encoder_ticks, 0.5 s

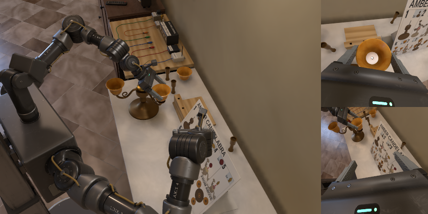R joints 117 75 -73 111 -77 30 -89, 480 -374 379, 45 59 -67, 79 -61 0, 110. L joints 111 19 -107 99 -39 -8 -55, 632 -7 226, 48 -52 -71, -74 -67 0, 92. Torso joints 646. Base. Camera -23 -842 1215, 42 55 -72, 79 -62 -1
3378,2906,1213,3310,1175,2393,1035,110,3310,2266,826,3174,1599,1962,1419,92,646,0,0,2048

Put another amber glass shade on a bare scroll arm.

3378,2906,1213,3310,1175,2393,1035,110,3297,2267,822,3177,1607,1949,1412,86,647,0,0,2048
